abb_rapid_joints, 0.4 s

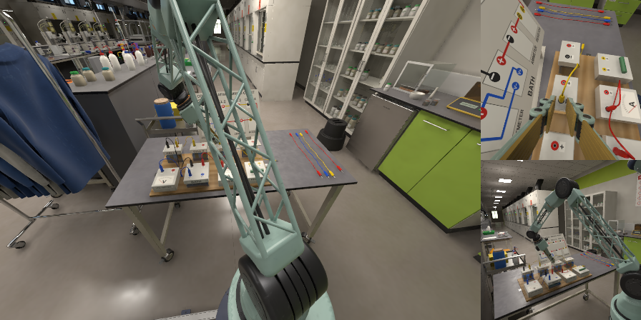R joints 22 35 99 -32 62 132, 635 -419 150, -35 -37 -86, -71 71 -1, 26. Torso joints 25. Base. Camera 32 141 645, 46 -62 -63, -80 -60 0
MoveAbsJ [22.3,35.2,99.0,-32.2,62.0,132.4], vmax, fine, tool0;
g_MoveTo 25.6;
Set_torso [24.7];
Set_base [0.0,0.0,0.0];

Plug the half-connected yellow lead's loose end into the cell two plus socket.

MoveAbsJ [21.9,30.7,100.3,-31.2,59.2,122.3], vmax, fine, tool0;
Set_base [0.2,0.1,0.0];
